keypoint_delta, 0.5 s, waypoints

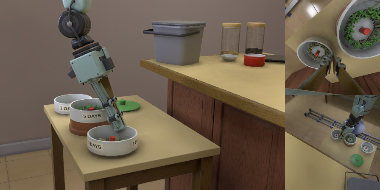R -74 381 1042, 39 91 -11, 26 0 97, 5. Camera 437, 0 27 96, 100 -1 0

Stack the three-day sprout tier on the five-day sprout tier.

R477418522505500520496500512
